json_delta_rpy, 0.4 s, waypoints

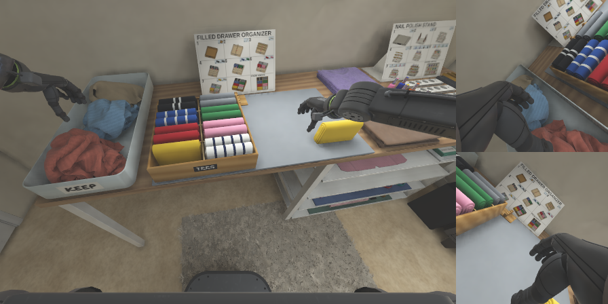R 584 -261 167, 19 4 -98, 97 15 19, 63, tips 12 1 105, 18 77 106, 3 77 106, -11 77 102, -23 76 91. L 519 421 261, 0 0 -100, -100 0 0, 63, tips 13 -1 104, 17 -77 105, 3 -77 105, -11 -77 102, -22 -76 91. Base. Head 0 50. Camera 130 0 547, 64 0 -77, 0 -100 0

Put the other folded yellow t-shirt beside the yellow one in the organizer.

{"right": {"position": {"x": 50.3, "y": -166.2, "z": -5.2}, "rotation": {"roll": -0.2, "pitch": -1.1, "yaw": -0.4}, "thumb": {"thumb_x": 0.1, "thumb_y": 0.1, "thumb_z": 0.0}, "index": {"index_x": 0.0, "index_y": 0.2, "index_z": 0.0}, "middle": {"middle_x": 0.0, "middle_y": 0.2, "middle_z": 0.0}, "ring": {"ring_x": 0.0, "ring_y": 0.2, "ring_z": 0.0}, "little": {"little_x": -0.7, "little_y": 2.9, "little_z": -1.4}}, "left": {"position": {"x": 0.0, "y": -0.1, "z": 0.0}, "rotation": {"roll": 0.1, "pitch": 0.0, "yaw": 0.0}, "thumb": {"thumb_x": 0.1, "thumb_y": 0.0, "thumb_z": 0.0}, "middle": {"middle_x": 0.1, "middle_y": 0.2, "middle_z": 0.0}, "ring": {"ring_x": 0.0, "ring_y": -0.1, "ring_z": 0.0}, "little": {"little_x": -0.7, "little_y": -2.9, "little_z": -1.2}}, "base": {"forward": 0.2, "left": -0.1, "turn_left": 0.0}}
